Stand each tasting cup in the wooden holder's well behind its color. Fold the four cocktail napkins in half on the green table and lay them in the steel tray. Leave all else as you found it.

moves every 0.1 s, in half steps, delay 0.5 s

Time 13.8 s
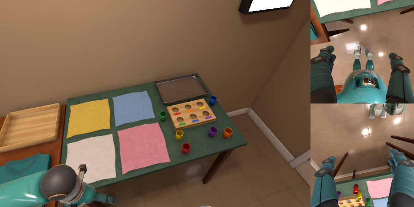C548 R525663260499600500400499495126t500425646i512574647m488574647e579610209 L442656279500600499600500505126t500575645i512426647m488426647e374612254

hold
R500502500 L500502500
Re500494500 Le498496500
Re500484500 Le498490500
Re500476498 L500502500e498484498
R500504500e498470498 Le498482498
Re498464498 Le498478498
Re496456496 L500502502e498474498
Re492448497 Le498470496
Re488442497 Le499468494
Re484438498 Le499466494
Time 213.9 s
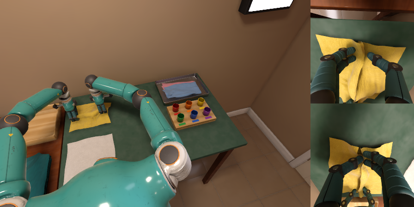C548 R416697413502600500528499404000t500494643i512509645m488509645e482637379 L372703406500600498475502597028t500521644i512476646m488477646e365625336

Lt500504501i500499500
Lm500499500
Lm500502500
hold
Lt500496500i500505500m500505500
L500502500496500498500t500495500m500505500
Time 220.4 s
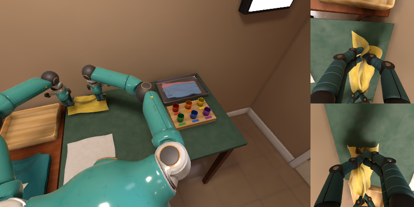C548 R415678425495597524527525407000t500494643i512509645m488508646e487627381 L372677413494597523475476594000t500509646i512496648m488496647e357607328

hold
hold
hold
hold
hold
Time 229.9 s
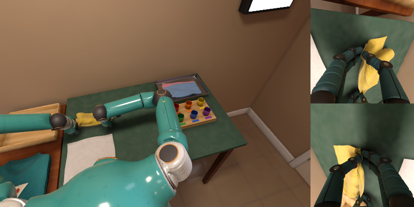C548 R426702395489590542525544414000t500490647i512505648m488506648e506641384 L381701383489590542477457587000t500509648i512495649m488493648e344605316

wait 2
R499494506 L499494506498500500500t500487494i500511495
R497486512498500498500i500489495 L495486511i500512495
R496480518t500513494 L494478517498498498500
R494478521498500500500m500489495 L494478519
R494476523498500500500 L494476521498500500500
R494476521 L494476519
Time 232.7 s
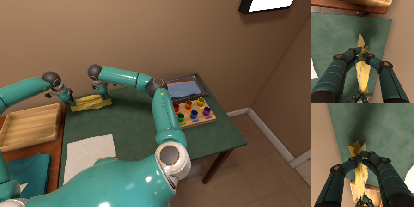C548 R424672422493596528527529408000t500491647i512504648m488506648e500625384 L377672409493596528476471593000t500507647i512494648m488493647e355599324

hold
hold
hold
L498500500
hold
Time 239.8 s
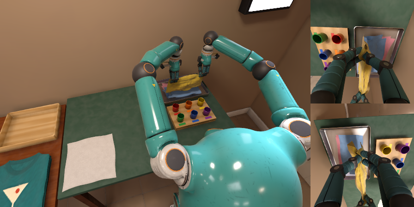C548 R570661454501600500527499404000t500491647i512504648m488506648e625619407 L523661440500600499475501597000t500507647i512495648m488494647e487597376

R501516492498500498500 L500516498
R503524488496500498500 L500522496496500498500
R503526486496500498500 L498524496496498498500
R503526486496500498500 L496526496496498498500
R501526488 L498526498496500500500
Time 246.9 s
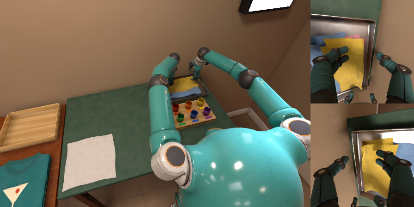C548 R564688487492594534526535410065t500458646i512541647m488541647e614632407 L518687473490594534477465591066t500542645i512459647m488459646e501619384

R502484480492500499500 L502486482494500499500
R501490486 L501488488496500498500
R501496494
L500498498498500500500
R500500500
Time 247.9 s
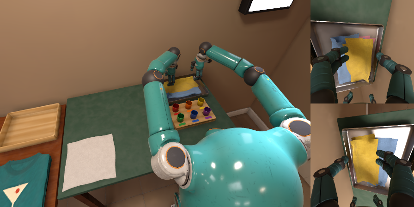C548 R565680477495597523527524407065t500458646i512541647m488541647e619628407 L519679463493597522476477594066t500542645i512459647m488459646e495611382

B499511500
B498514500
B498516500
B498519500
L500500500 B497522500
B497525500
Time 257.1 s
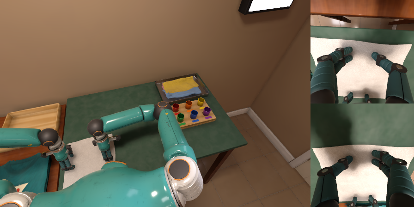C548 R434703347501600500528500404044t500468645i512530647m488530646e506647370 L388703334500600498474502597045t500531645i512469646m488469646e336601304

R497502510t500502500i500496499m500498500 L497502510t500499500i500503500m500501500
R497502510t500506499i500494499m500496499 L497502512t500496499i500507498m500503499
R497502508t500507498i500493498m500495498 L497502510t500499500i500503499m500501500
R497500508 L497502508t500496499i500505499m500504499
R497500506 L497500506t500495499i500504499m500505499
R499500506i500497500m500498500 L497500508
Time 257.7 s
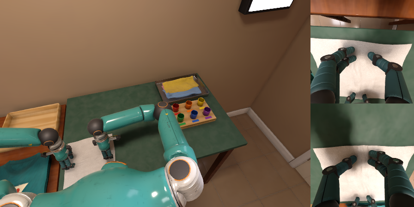C548 R434703347501600500528499404024t500479645i512523647m488519647e506647369 L388703334500600497474502597027t500521645i512474647m488479647e336601304

R499500506t500501500i500498500m500498500 L499500506t500496499i500504499m500504499
Rt500497502i500503502m500503502 L500500504t500502501i500501501m500500501
Rt500496502i500502501m500503502 Lt500502501i500499501
Lt500503501i500500501
Lt500500501
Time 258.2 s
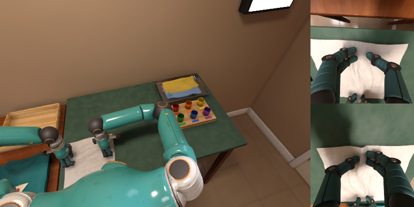C548 R434703349501600500528499404012t500486643i512516645m488515645e506647370 L387703336500600498474502597019t500517644i512480646m488483646e336601305

Rt500503500i500498500m500497500 L500500500t500498500i500502500m500502500
R500500502t500504500i500496500m500495500 L500496500t500502500i500498500m500497500
R498500504t500504500m500495500 L500490500t500512500i500490500m500488500
Rt500504500i500496500m500495500 L502490498t500519500i500484500m500482500
R498502504t500504500i500496500m500495500 L504496496t500516500i500486500m500484500
R498502504t500504500i500496500m500494500 L504498496i500491500
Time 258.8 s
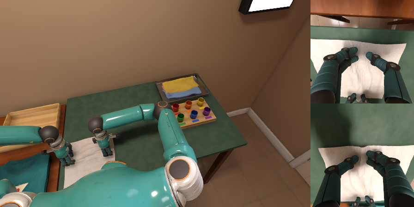C548 R433703350501600500528500404016t500483645i512517646m488517647e506647370 L387703337500600498474502597018t500517645i512482646m488484646e337601305

R499502506t500504500i500496500m500499499 L506498497
Rt500504500i500495500m500499499 L506500497
R499504506t500505500i500495500 L506500495
Rt500505500i500495500 L504500496502500500500
Rt500505500i500499500 L504498496
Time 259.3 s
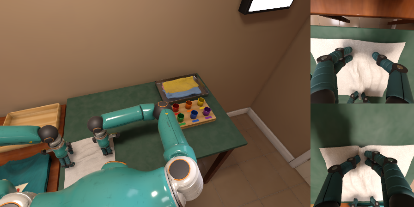C548 R433703351501600500528499404005t500489645i512512646m488512647e506647370 L388701337500600498474502597050t500534645i512467646m488467646e336601304

Rt500502499i500497498m500498499
Rt500505497i500493497m500495498
Rt500507496i500491497m500493498 L500500502
hold
hold
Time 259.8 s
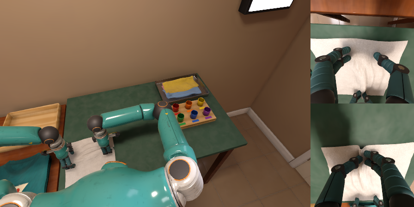C548 R433703351501600500528499404000t500494646i512510648m488511647e506646370 L389701336500600499474501597054t500536645i512465646m488465646e337600304

hold
hold
hold
hold
R502498502t500508497i500491497m500494498
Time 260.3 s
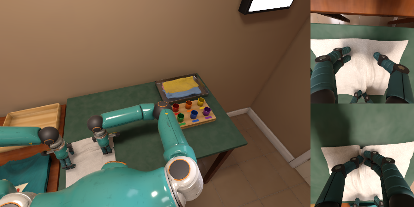C548 R433703351501600500528499404000t500495645i512509647m488509646e506646370 L389701335500600499474501597054t500536645i512465646m488465646e336600304

R502494500t500509495i500490496m500493497 L502498500
R500490498t500509496 L502498502
R500488498502500500500 L502498502
R502486498 L502498500
R502488498 L502498500
R500488496
R500488498 L502498502
R500488498
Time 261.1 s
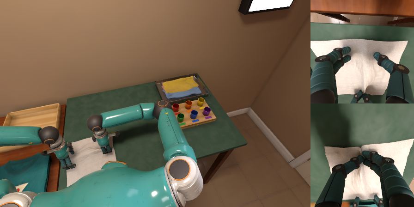C548 R433702351501600500528500404000t500496645i512508647m488508646e506646370 L390700336500600499474501597055t500536645i512465646m488465646e337600304

R502488498 L502498500
hold
hold
hold
hold
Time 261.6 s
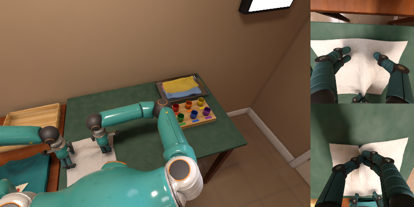C548 R433698351501600501528500404000t500497645i512508647m488508646e505644370 L390700336500600499474501597055t500536645i512465646m488465646e337600305

hold
R500498500 L500502500t500495500i500505500m500505500
R500498498 L500504500
R500496498 L502506498498500500500i500505500m500505500
L502506498t500499500i500501500m500501500
R500496498 L502506498t500496500i500503500m500503500
L500506498t500499500i500501500m500501500
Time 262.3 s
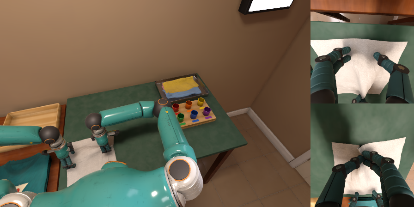C548 R433697350501600501528500404000t500497645i512508647m488508646e505643370 L390700336500600499474501597054t500536645i512465646m488465646e337600305

L500506498t500495499i500504499m500504499
L500506500t500499500i500501500m500501500
L500506500t500495500i500504500m500503500
R502500500 L500506500t500502501i500499501m500499501
L500504500
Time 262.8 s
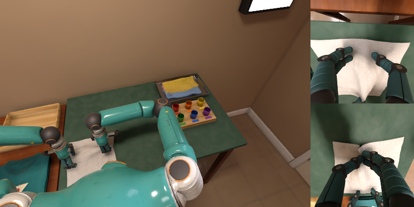C548 R433696350501600501528500404000t500497645i512508647m488508646e505643370 L391701335500600498474502597043t500530645i512470646m488470646e337601306

L500504500m500499500
hold
Li500498500
hold
Lt500502500
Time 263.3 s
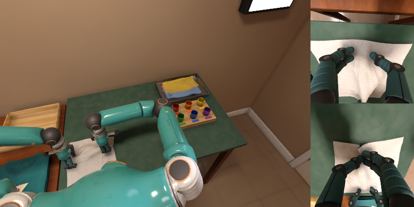C548 R433696350501600501528500404000t500497645i512508647m488508646e505643370 L391703335500600498474502597038t500528645i512473647m488472647e337601306

Lt500497500i500503500m500504500
L500502502t500489500i500511500m500511500
L498502504t500498500i500502500m500502500
L498504504t500493498i500505499m500504499
L498504502t500492498i500505499m500504499
L498502504m500505499
L497502506
L497502508t500497499i500505499m500503499
Lt500498500m500503500
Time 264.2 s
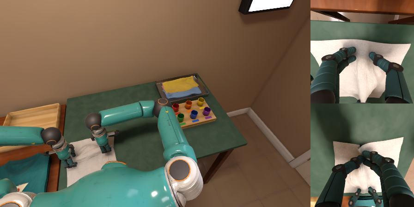C548 R434696350501600500528500404000t500497645i512508647m488508646e505643370 L390703336500600499474501597029t500524646i512478647m488478646e337601307

L499500506t500498500i500504499
L499500506
L498500504t500498500i500503500m500502500
Lm500502500
Lt500498500i500502500m500502500
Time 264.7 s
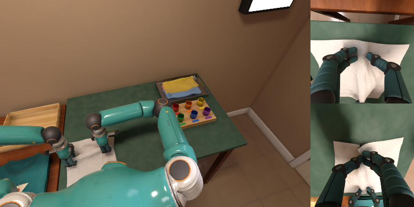C548 R434696350501600501528500404000t500497645i512508647m488508646e505643370 L390703337500600498474502597018t500516644i512481646m488482645e338602307

Lt500498500i500502500m500503500
Li500502500
Lt500500501m500501500
Lm500501500
L500502502t500498500i500502500m500502500
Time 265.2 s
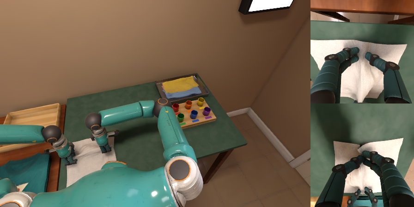C548 R434696350501600501528500404000t500497645i512508647m488508646e505643370 L390703338500600498474502597011t500513644i512486645m488485645e338602307

L500502504t500497499i500503500
L498502504t500497499m500503500
L498502504t500497499
L499502506i500503499m500503499
Lm500503499
L498502504m500503499
Lt500499500
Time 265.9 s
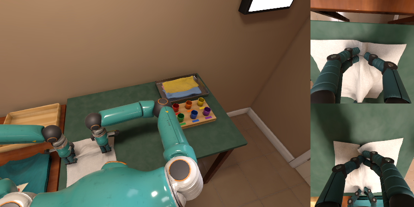C548 R434696350501600501528500404000t500497645i512508647m488508646e505643370 L390703338500600498474502597005t500510644i512489645m488488646e338602307

hold
hold
Lt500499500i500503500
hold
Lm500502500
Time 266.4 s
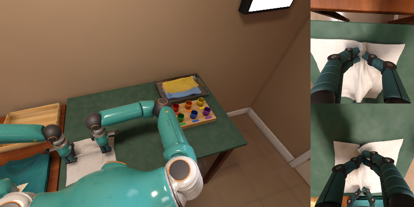C548 R434696350501600501528500404000t500497645i512508647m488508646e505643370 L389703339500600498474502597001t500508643i512490645m488490645e338602308

Lt500498500
Li500503499
Lm500502499
Lt500498499i500504499m500503499
hold
hold
Lt500495498i500506498m500505498
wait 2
Lt500495498
hold
L500500500
L500498500
L500496500
R498498502 L498490500m500504499
R498496502 L500484500t500496498i500505499m500504499
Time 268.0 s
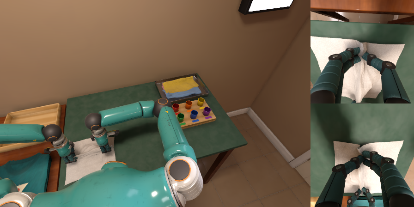C548 R434696350501600501528500404000t500497645i512508647m488508646e505643370 L389703339500600498474502597000t500507644i512491645m488491645e338602308

R500494502 L500482500e499486492
R500494502 L500482498t500495498e501486492
R500494502 L500482498m500504499
R498494500 L500480500
R500496500 L500482498i500505498
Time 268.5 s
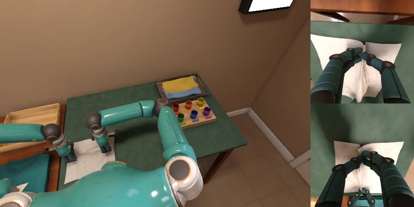C548 R433696350501600501528500404000t500497645i512508647m488508646e505642370 L389701339500600498474502597000t500506643i512493645m488493645e338601307

R500494502 L500482498t500494498m500505498
R500494502 L500482500
R498494502 L500484500
L500490498
R500500500 Li500506498
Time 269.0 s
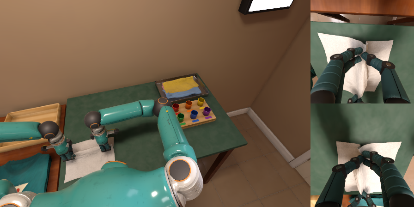C548 R433694350501600501528500404000t500497645i512508647m488508646e505641370 L389696339500600498474502597000t500506643i512494646m488493645e337599304

hold
hold
Lt500494497
R500498500 L500498502502500500500
R500490502502500500500 L498492504
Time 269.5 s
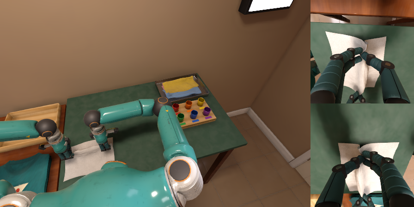C548 R433693351501600501528500404000t500497645i512508647m488508646e505641370 L389692338500600498474502597000t500506644i512494646m488494645e337597302

R499480506 L499480506502500502500
R497468510502500502500 L497468508502500502500
R495458513504500502500 L495458513504500502500
R495452515504500502500 L496452517
R492450519504500502500 L494450521504500502500
R491456529506500501500 L493456529506500501500e505482489
R490462537506500501500 L490462537506500501500
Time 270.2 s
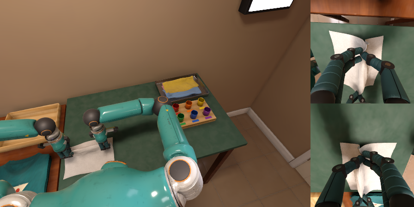C548 R433690352501600501528501404000t500497645i512508647m488508646e505639371 L389690340499600500474500597000t500506644i512494646m488494645e337596301

R486470544506500501500 L488470543506500501500
R485478548508500503500 L487478550508500503500
R485488550510500503500 L485488552508500503500
R483490554510500503500 L485492552508500503500
R483490552508500503500 L485494554508500503500
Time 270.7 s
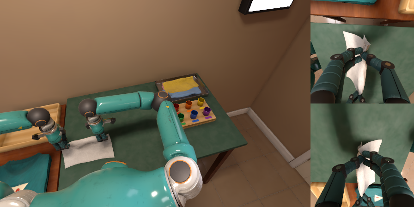C548 R431678358499600506528506404000t500497645i512508647m488508646e504632371 L387678346498600504474495597000t500506644i512494646m488494645e337593297

R483492552508500503500 L485494554510500503500e512496519
R483494552508500503500 L485494552510500501500e512496517
R483492552510500503500 L485492552508500501500
R483492552510500503500 L485494552508500503500
R483490552508500503500 L485492552508500503500
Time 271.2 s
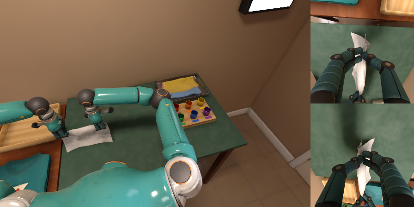C548 R427673371497599513528514405000t500497645i512508647m488508646e503628371 L384673359496599511475488596000t500506644i512494646m488494645e339591300

R485492548508500503500 L487492548508500503500
R486494542508500503500 L490494541508500501500
R491496529 L491496531506500501500
R494496519 L494498521504500502500
R497498510502500502500
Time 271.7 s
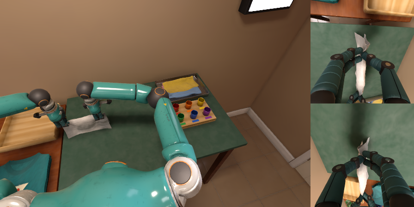C548 R423671386495598521528522406000t500497645i512508647m488508646e501625370 L380671374494598519475480595000t500506644i512494646m488494645e341591305

L500500502
hold
hold
hold
hold
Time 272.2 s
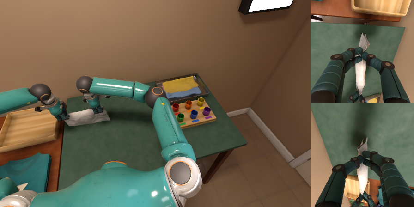C548 R420670394493597525527526407000t500497645i512508647m488508646e498624370 L378670383493597524475475594000t500506644i512494646m488494645e343592309

hold
hold
hold
hold
R501508494498500498500 L501508494
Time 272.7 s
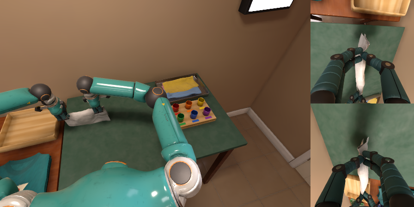C548 R420670394493596526527527408000t500497645i512508647m488508646e498624370 L378670383493597524475475594000t500506644i512494646m488494645e343592309

R503516488 L503516488498500498500
R506526481498500498500 L504526482496500498500
R508530479496500498500 L506530479496500498500
R508534477 L506532477496500498500
R508532477496500500500 L506532477496500498500e498502498
R508532477496500500500e508512503 L506532477
R508532477496500498500 L508530477496500500500
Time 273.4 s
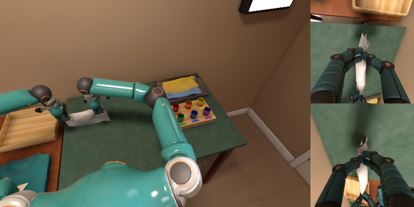C548 R421671393494597525527525407000t500497645i512508647m488508646e498625370 L378672381493597523475476594000t500506644i512494646m488494645e343593308

R508530477496500498500 L506530477
R508534475496500498500 L506534477496500498500
R508532477 L506532477496500498500
R508532477496500498500 L506532477496500498500
R508532475 L508532475
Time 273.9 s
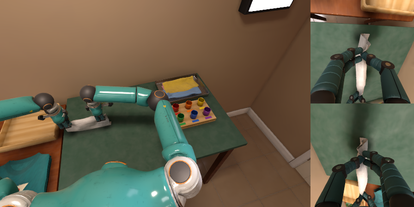C548 R423681386494598521528522406000t500497645i512508647m488508646e501630371 L380681375494598520475479595000t500506644i512494646m488494645e342594308

R508532475496500498500 L508530475498500498500
R508530475 L508530475496500498500
R508530475496500498500 L506530475
R508530475 L508532475496500500500
R508530477496500498500 L506530477496500498500
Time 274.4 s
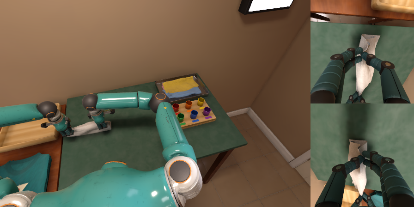C548 R425688380496598519528519406000t500497645i512508647m488508646e503635371 L381689369495598517475483595000t500506644i512494646m488494645e341597309

R508524481 L506522481
R505516487498500500500 L503516488
R501508494 L501508494
hold
hold
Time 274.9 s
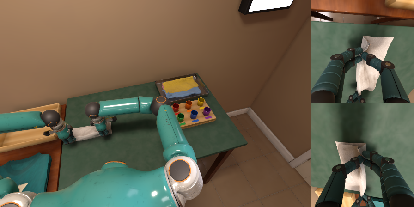C548 R427697374496599516528516405000t500497645i512508647m488508646e504640370 L383697362495599514474485596000t500506644i512494646m488494645e340600310

hold
hold
R499494506 L499492506e504492502
R497484510502500500500 L497484510e506486499
R496474517504500502500 L496476517502500502500
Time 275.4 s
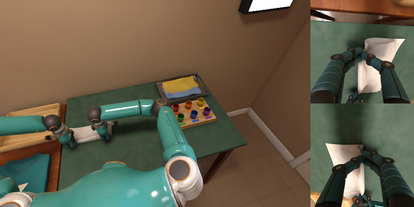C548 R428700370497599514528514405000t500497645i512508647m488508646e505642370 L384701359496599513474487596000t500506644i512494646m488494645e340601310

R492466521504500502500 L494466523504500502500
R494468523504500502500 L492468523504500502500
R492462525504500502500 L492462525504500502500
R492462525504500502500 L493464527504500502500
R490464525504500502500 L493464527504500502500
R491466527504500502500 L493466527504500502500
R491464527504500502500 L493466529504500502500
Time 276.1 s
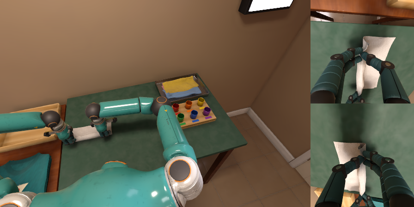C548 R426695374496599516528517405000t500497645i512508647m488508646e504638370 L383695363495599514475485596000t500506644i512494646m488494645e340598309

R491464527504500502500 L493468531504500502500
R491466527504500500500 L493468531504500500500
R493468527504500500500 L491470529504500502500
R492472523504500502500 L492472525504500502500
R494478517504500502500 L496480518
